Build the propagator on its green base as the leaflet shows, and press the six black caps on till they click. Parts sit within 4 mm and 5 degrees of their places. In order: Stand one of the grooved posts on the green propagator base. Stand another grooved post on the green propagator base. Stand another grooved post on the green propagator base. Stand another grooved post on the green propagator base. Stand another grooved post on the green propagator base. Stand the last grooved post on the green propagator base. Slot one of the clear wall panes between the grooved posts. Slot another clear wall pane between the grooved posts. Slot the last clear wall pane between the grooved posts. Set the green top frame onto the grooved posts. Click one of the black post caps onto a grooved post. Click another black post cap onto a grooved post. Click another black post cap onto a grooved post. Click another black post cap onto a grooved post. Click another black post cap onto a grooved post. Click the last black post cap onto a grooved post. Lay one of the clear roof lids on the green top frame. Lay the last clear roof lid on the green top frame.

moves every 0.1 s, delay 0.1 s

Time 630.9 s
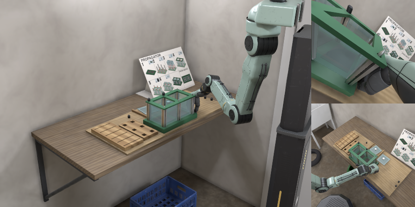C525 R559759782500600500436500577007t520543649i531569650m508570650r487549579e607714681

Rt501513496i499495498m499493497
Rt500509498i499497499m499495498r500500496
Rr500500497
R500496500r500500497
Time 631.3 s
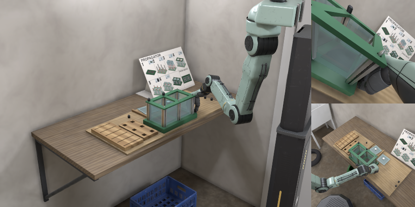C525 R559759782500600500436500577006t520544649i531569650m508570650r487549574e607714681

R500490500r500501497
R500481500
R500473500r500501497
R501464502
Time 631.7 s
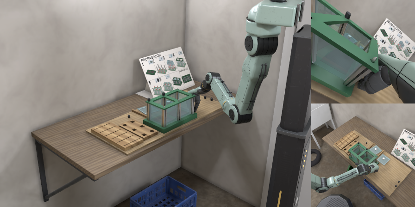C525 R559751782500600500436500577006t520544649i531570650m508570650r487550571e607714682

R505456505
R507451506t501510497i499495499m500494498r500501498
R505448504500499500500t501511496m500494497
R498451495500498499500t501512496i499494498m500493497r499502499
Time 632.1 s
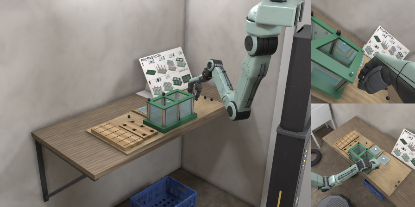C525 R561733784499600501436499577006t520545649i531570650m508570651r487551568e606712688

R487455483499498499500
R477464472
R470475464499498500500i499495498
R466485460
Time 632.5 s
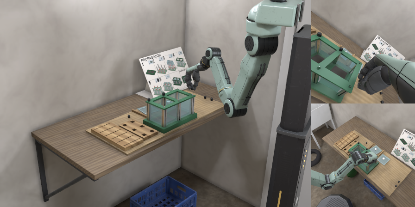C525 R552714773500600501433499575006t520545649i531569650m508570650r486552568e601711691

R465492459499498500500
R465495458
R465497458499498500500
R465498458
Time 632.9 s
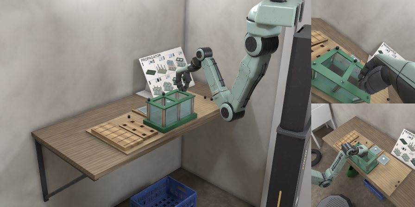C525 R537711755500600501432500573006t520545649i531569650m508570650r486552568e596712683

R464498459499498500500
R465498461
R468499463
R472500467499499501500
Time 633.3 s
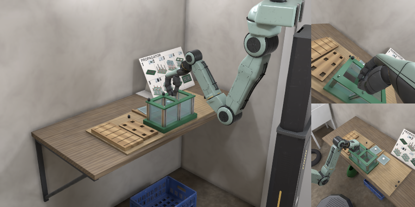C525 R522711738501600500431500572006t520545649i531569650m508570650r486552568e592713677

R476503472500498501500
R482508479
R489514487
R495514493499499500500
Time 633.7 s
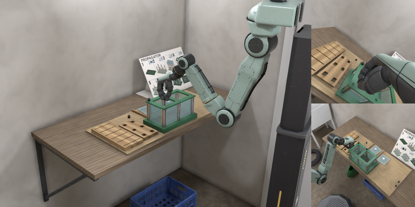C525 R513714728500600501430500571006t520545649i531569650m508570650r486552568e591714673

R498511498t499508497i499497499m500495498
R500507500
hold
Rr500499500
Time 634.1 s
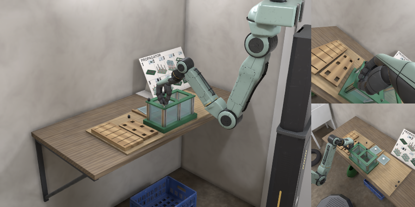C525 R513718727500600500429500570006t519544649i530569650m508570650r486552568e593714671

hold
hold
R500501500501500500500t500513496i499495498m499493497r501500501
R500503500t501517495i499493498m499491496
R500505500501501499500r500501500
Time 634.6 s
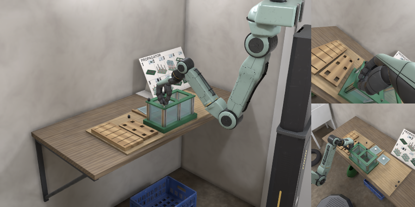C525 R513718727500600501429500570005t519545649i530569650m508570650r487551568e593714671

R500506500i499493498r500500499
R499509499
R500511500
R500512500
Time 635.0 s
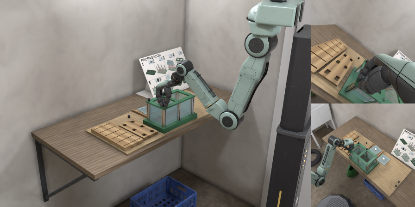C525 R513722727501600501430500571005t519545649i531569650m508570650r487551568e595715670

R500511500
R500511499t501518494i498492497m500490496
R500511500t502520493i498491497m500490496
Rt503523491i498490496m500490495
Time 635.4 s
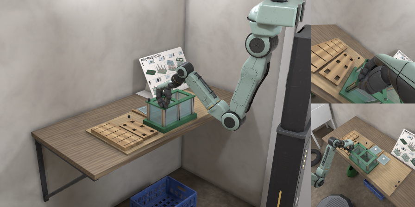C525 R513723727500600502430498571004t519545649i531568650m508569650r487551567e596715669

R500511500
Ri498491497
Rm499490496
R500510500
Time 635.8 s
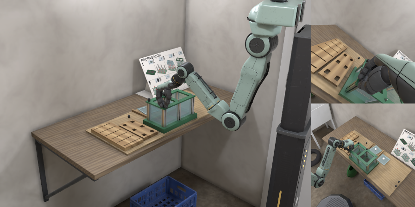C525 R513723727499600502430498571003t519546649i531568649m508568649r487551567e596715669

R500505500
R500500500
R500497500
R500495500
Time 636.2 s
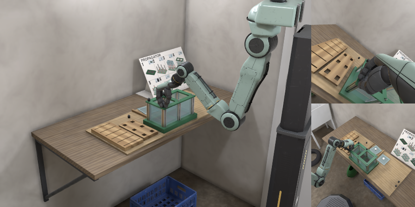C525 R513723727501600501430499571003t519547648i531569650m507569650r487551567e596715669

Rt502514495i498492497m500492496
hold
Rt501514495
Rm500492497
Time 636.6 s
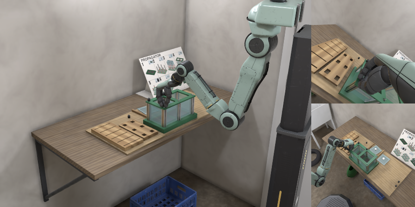C525 R513721727501600501430500571004t519546648i531569650m507569650r487551567e595715670

R500499500
R500495500
R500492500
R500498500
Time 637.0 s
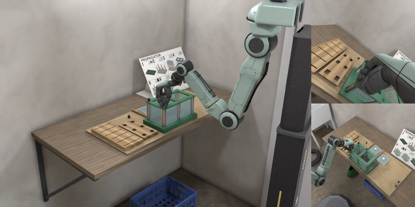C525 R513720727501600501430500571004t519546648i531569650m507569650r487551567e594714670

R500507500
R500511500
R500511500
R500510500
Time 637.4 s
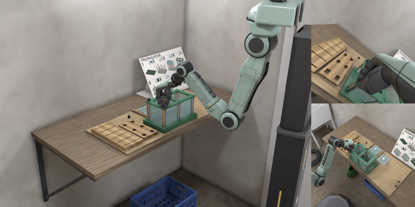C525 R513723727501600501430499571004t519546648i531569650m507569650r487551567e595715669

R501511500t502516495m500491496
R500513500t502519494i499492498
R500514500t503522492i498492497m500491496
Rt503523491i498492497
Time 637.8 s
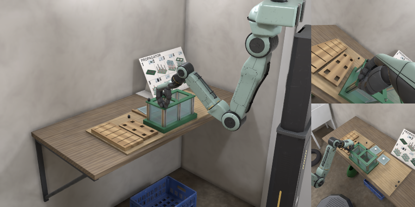C525 R513723728499600502430498571003t519545649i531567649m508567649r487551567e596715669

Rm500491496
hold
hold
R501506500
R501500500
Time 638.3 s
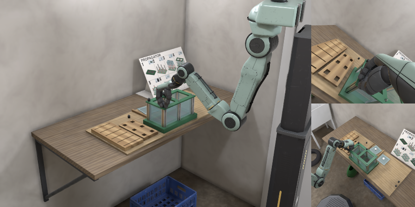C525 R513723727499600502430498571003t519545648i531568649m508568649r487551567e596715669

R500497500
R500495500
R500495499t502515495i499493498m499492496
R500497499
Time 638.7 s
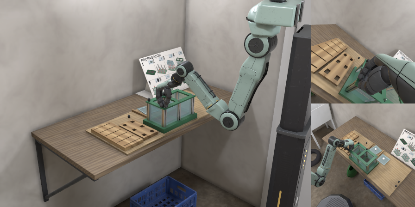C525 R513721727501600501430500571004t519546648i531569650m508568650r487551567e595715670

hold
Rt501515495
hold
R501502500
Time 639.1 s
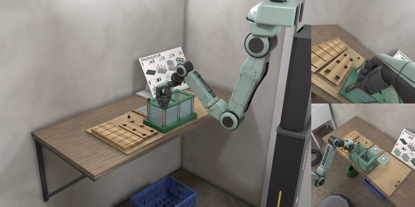C525 R513721727501600501430500571004t520546648i531569650m507568649r487551567e594715670

R501503500
R500503500
R499503501t501511497i498494498m500495498
Rt500504499i499498499m500498499
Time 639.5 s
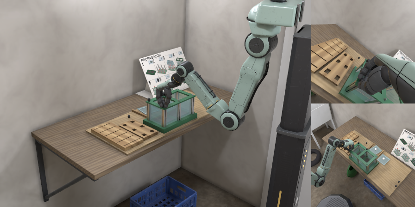C525 R513723727501600501430500571004t520545649i531569650m507568650r487551567e595715669

R500501500t500500499i500501500m500501500
Rt500500499
Ri500501500m500501500
Rt500499500i500501500
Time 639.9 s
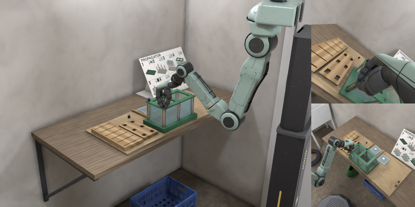C525 R513723727501600501430500571007t519544648i531570650m507570650r487551567e595715669

Rt500497500i500504500m500503500
Rt500496500i500505500m500504499
Ri500505500
Rt500499500i501504500m500501500
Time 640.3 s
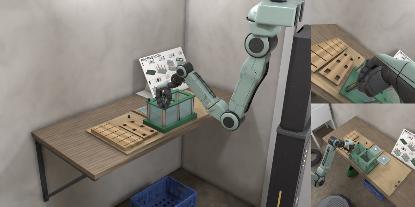C525 R513723727501600501430500571015t519540648i531574649m507574649r487551567e595715669

R500500500
R500498500m500499500
R500496500i500501501m500499500
R500496500t500499500i499498500r500498504
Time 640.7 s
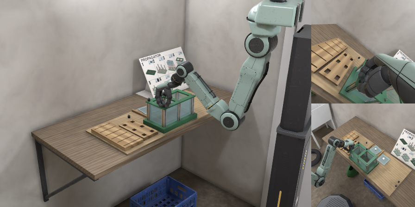C525 R513722727501600501430500571016t519540648i532577650m507573649r487551567e595715670

R500497500i499497500m501500500r500497507
Rr500497508
Rr500499507
Rr500500505
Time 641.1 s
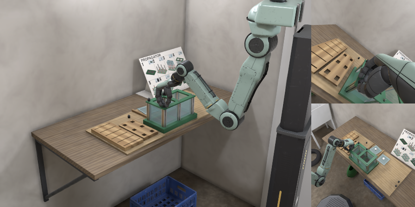C525 R513721727501600501430500571015t519539648i531574650m508573649r487548577e594715670

hold
hold
Rt500502500i500497500m500498500r500500501
Rt500504500i500496500m500496500
R500499500i500496500
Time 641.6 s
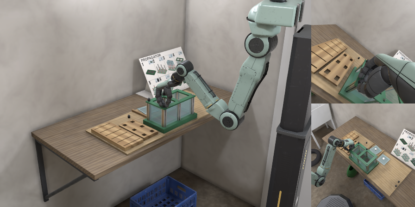C525 R513721727501600501430500571013t519540648i531572650m508572649r487548580e594715670

Rt500503500i500496500m500496500
Rt500499500i500495500m500501500
Ri500497500
Rt501510497i499497498m500496498r500500498
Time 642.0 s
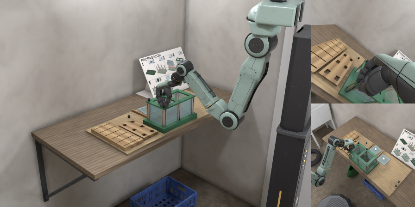C525 R513721727501600501430500571009t519540649i531568650m508570650r487548580e594715670

Rt502519494i498494497m499491497r500500496
Rt501512497i498496498m499494498
Rt501512497i498494498m500494498r500500496
Rt501514495i499492497m500493497r500500497
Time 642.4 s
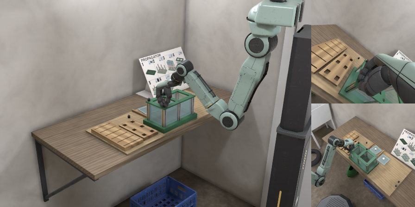C525 R513721727501600501430500571005t519544648i530568649m508569649r487548576e594715670

Rt502516494i499492497m500492496r500500497
Rt501517494i499491497m499491496r500501497
Ri498492497r500501497
Rr500501497
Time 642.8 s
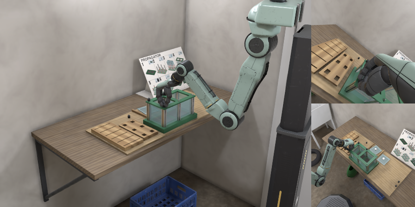C525 R513721727501600501430500571004t519544648i531567649m508568649r487549572e594715670

hold
Rr500501498
hold
hold
R500504500r500502499
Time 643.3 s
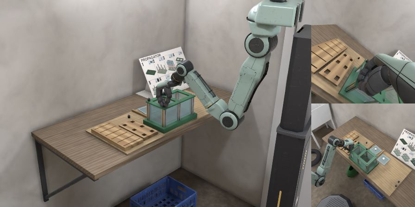C525 R513721727501600501430500571004t519544648i531567649m507568649r487550568e594715670

R500507500
R500509500t501518494i498492497
R500510500t501520493i498491497m500490496
R500511500t502523491i498489496m500489495
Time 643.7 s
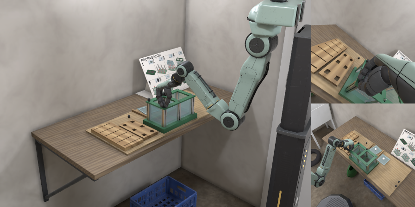C525 R513722727500600502430499571004t519544648i530567649m507568649r487552568e595715669

R500512500t502524491m500488495
Rt503524491
Rm499489495
hold
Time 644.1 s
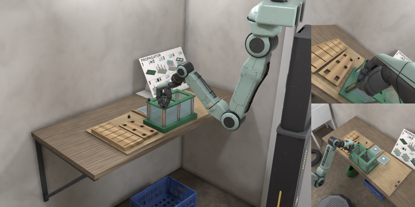C525 R513722727500600502430498571003t519544648i531566649m507568649r487552568e595715669

hold
R500505500
R500500500
R500498501
R500496500
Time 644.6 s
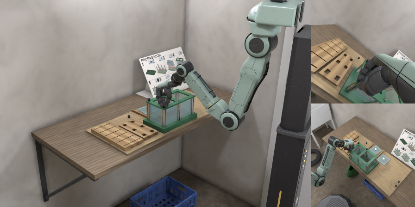C525 R513722727501600501430500571003t519545648i531567649m507568649r487552568e595715670

Rt503521492i497490496m500489495
Rt502516494i498492497m500491496
hold
Rt502518493i498491496m500490495
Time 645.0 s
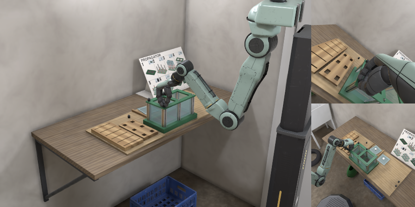C525 R513721727501600501430500571004t519545648i531567650m508569649r487552568e594715670

Rt501512496i498494498m500493497
R500501500t500504499i499498499m500498499
R500503500t500500499i500501500m499500500
R500503500t500500499m500501500
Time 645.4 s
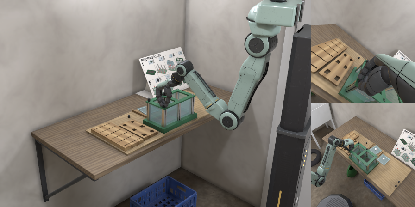C525 R513721727501600501430500571007t519543648i531568650m508570650r487552568e594715670

Rt500499500
Ri500501500m500501500
Rt500498500i500503500m500503500
Rt500493500i500509500m500507500r500498503
Ri500509500m500508500r500497507
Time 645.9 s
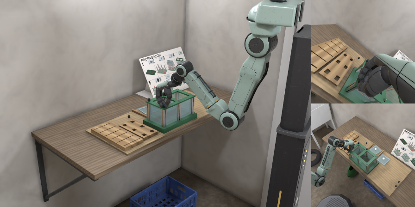C525 R513722727501600501430500571014t519540648i531573650m508574650r487551568e595715670

Ri500505500m500504500r500497508
R500499500r500499507
R500494500t501500501i500499500r500500505
R501488501r500500503
